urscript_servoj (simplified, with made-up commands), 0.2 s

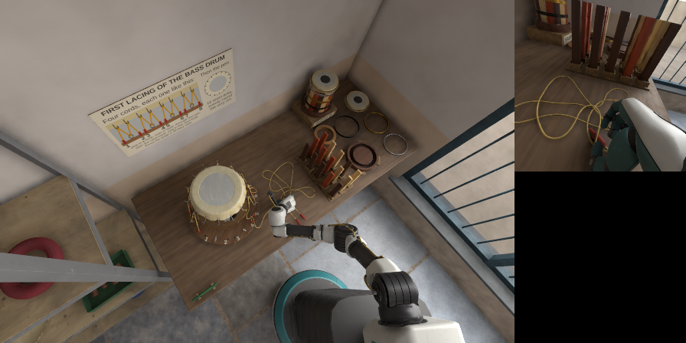R joints -3 36 68 0 -91 160, 227 -636 32, 16 -39 -91, -93 -38 0, 13, tips 18 28 107, 18 67 108, 6 43 74, -10 40 66, -21 39 60. Torso joints 400. Base. Camera 437 -241 1405, -6 -38 -92, -100 7 3
servoj([-0.0592, 0.6206, 1.1918, -0.0012, -1.5798, 2.7992])
rq_move(221)
set_thumb([0.018, 0.028, 0.107])
set_index([0.018, 0.067, 0.108])
set_middle([0.006, 0.043, 0.074])
set_ring([-0.010, 0.040, 0.066])
set_little([-0.021, 0.039, 0.060])
set_torso([0.400])
set_base([0.000, 0.000, 0.0000])

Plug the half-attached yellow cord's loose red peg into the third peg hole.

servoj([-0.0596, 0.6104, 1.1783, -0.0155, -1.5651, 2.8005])
set_thumb([0.018, 0.027, 0.107])
set_middle([0.007, 0.043, 0.074])
set_base([0.000, 0.000, 0.0001])
